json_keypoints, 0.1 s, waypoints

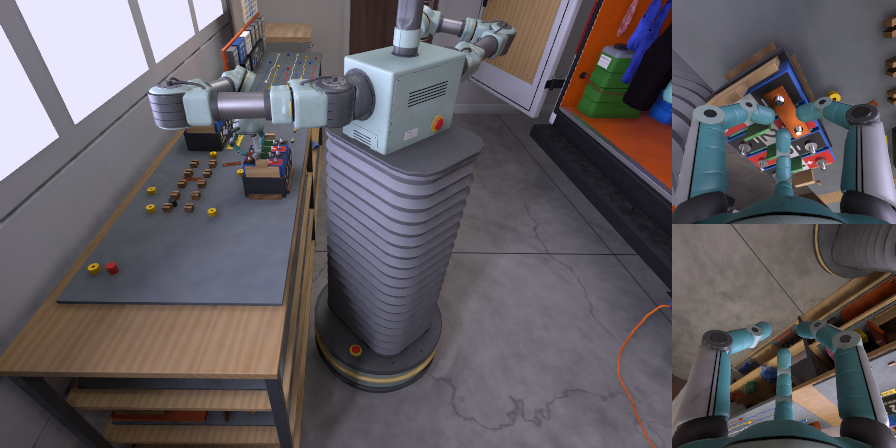R 329 -422 232, 0 0 -100, 33 94 0, 34, tips 0 -25 146, 22 12 147, -22 12 147. L 372 293 141, 0 0 -100, 63 78 0, 26, tips 0 23 133, 16 -11 132, -16 -10 131. Base. Camera -625 749 729, 60 -49 -64, -63 -78 1
{"right": {"points": [329.0, -421.8, 351.5, 319.8, -447.3, 231.5, 337.7, -396.2, 231.5], "thumb": [0.0, -25.2, 146.4], "index": [21.8, 12.5, 146.8], "middle": [-21.5, 12.4, 146.9]}, "left": {"points": [371.7, 292.9, 260.8, 385.9, 310.8, 140.8, 357.4, 275.3, 140.8], "thumb": [0.0, 23.3, 132.6], "index": [16.4, -10.5, 131.6], "middle": [-16.5, -10.5, 131.3]}, "base": [0.0, 0.0, 0.000]}

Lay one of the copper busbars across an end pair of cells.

{"right": {"points": [329.3, -421.7, 351.2, 320.1, -447.9, 231.3, 338.2, -396.5, 231.1], "thumb": [0.0, -24.9, 146.4], "index": [22.2, 13.1, 146.8], "middle": [-22.2, 12.9, 147.0]}, "left": {"points": [371.6, 292.9, 261.0, 393.3, 319.5, 141.0, 350.0, 266.6, 140.9], "thumb": [0.0, 30.8, 132.1], "index": [26.8, -15.6, 132.4], "middle": [-30.2, -17.0, 133.1]}, "base": [0.0, -0.1, 0.000]}
